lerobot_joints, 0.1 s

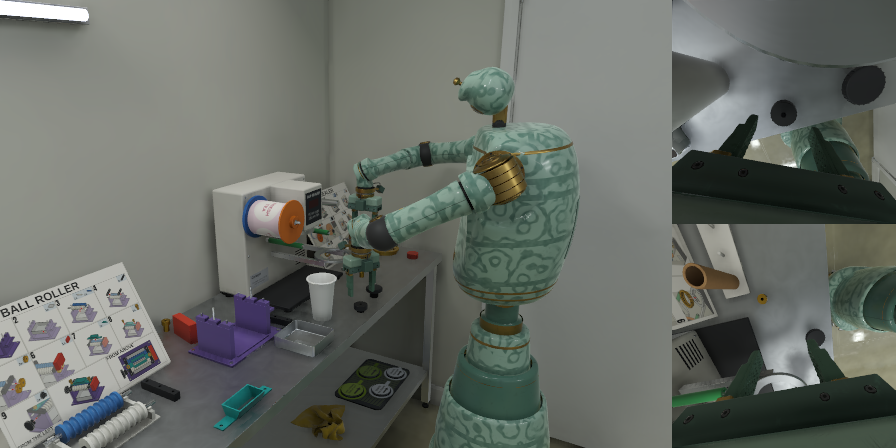R joints 82 47 -88 101 111 -101 11, 471 -229 975, 1 1 -100, -97 26 -1, 62. L joints 66 6 -92 75 92 -94 55, 437 -11 836, 0 0 -100, -71 -70 0, 70. Torso joints 385. Base. Camera 120 1532 1520, 24 -93 -28, -97 -25 -1
{"right_j1.pos": 82.4, "right_j2.pos": 46.8, "right_j3.pos": -88.2, "right_j4.pos": 101.4, "right_j5.pos": 111.0, "right_j6.pos": -100.6, "right_j7.pos": 11.0, "right_grip.pos": 57, "left_j1.pos": 66.3, "left_j2.pos": 6.4, "left_j3.pos": -91.7, "left_j4.pos": 75.2, "left_j5.pos": 91.7, "left_j6.pos": -93.9, "left_j7.pos": 54.8, "left_grip.pos": 64, "t1.pos": 385.3, "forward.pos": 0.0, "left.pos": 0.0, "turn_left.pos": 0.0}

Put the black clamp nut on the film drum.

{"right_j1.pos": 82.4, "right_j2.pos": 46.8, "right_j3.pos": -88.2, "right_j4.pos": 101.5, "right_j5.pos": 110.9, "right_j6.pos": -100.7, "right_j7.pos": 11.1, "right_grip.pos": 57, "left_j1.pos": 64.3, "left_j2.pos": 5.7, "left_j3.pos": -92.0, "left_j4.pos": 72.7, "left_j5.pos": 89.0, "left_j6.pos": -91.5, "left_j7.pos": 52.8, "left_grip.pos": 64, "t1.pos": 385.3, "forward.pos": -0.1, "left.pos": -0.2, "turn_left.pos": 0.0}
